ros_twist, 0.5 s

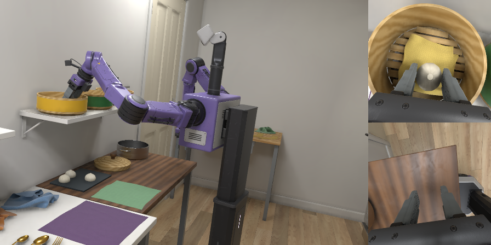R 362 -362 907, 2 -9 -100, -99 -17 0, 44. L 538 446 1232, 52 8 -85, 16 -99 1, 49. Base. Camera -567 1549 1457, 43 -88 -18, -88 -45 11

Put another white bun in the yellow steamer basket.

right_twist: {linear: {x: 0.000, y: 0.000, z: 0.000}, angular: {x: 0.00, y: 0.00, z: 0.00}}
right_gripper: {position: 0.044}
left_twist: {linear: {x: -0.002, y: -0.002, z: -0.032}, angular: {x: 0.01, y: 0.03, z: 0.00}}
left_gripper: {position: 0.049}
cmd_vel: {linear: {x: 0.000, y: 0.000}, angular: {z: 0.000}}
